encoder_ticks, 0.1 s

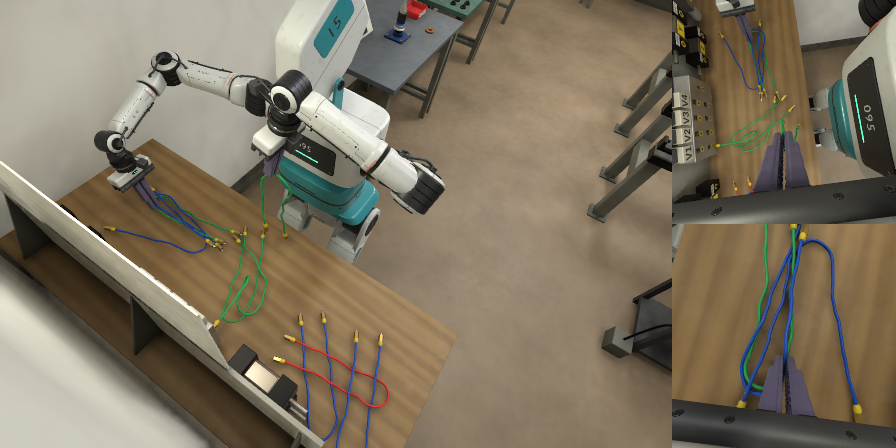R joints 105 76 -119 91 -71 73 -85, 421 -425 39, -2 26 -97, 100 7 0, 5. L joints 133 25 -80 96 -44 96 -6, 306 16 419, 0 -25 -97, -100 -1 0, 5. Torso joints 328. Base. Camera 767 444 1095, -51 -26 -82, -56 83 9
3240,2918,690,3084,1236,2879,1082,5,3561,2333,1139,3141,1552,3136,1978,5,328,0,0,2048

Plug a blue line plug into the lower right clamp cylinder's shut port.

3240,2918,690,3084,1236,2880,1082,0,3562,2333,1139,3140,1552,3136,1978,0,329,0,0,2048
